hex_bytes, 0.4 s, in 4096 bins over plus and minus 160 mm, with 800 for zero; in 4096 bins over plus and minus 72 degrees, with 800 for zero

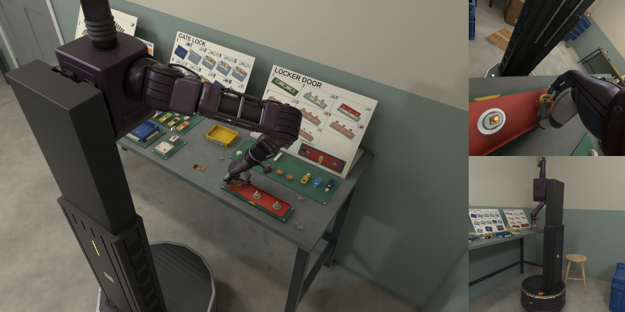R 13 978 898, 0 100 0, -100 0 -8, 18, tips 14 18 91, 14 61 92, 5 36 62, -8 34 55, -18 33 49. Base. Camera 1803, 0 68 73, 100 0 0

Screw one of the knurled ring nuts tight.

80780A8028067FB25DC7180080080080080080080080080080080080080A7FE80F800800800
